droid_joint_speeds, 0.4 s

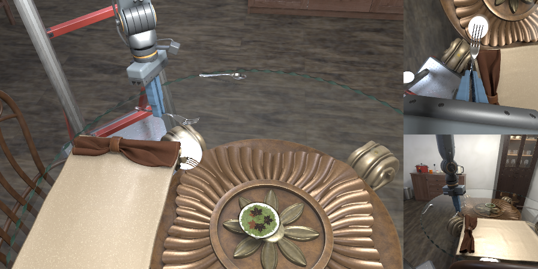R joints 4 44 131 8 -5 137, 456 -38 857, 19 -3 -98, 50 -86 12, 7. Torso joints 782. Camera 1199 -381 1603, -58 38 -73, 58 81 -4

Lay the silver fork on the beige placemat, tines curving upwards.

[0.40, 0.11, -0.43, 0.02, 0.39, -0.55, 1.00, 0.000]
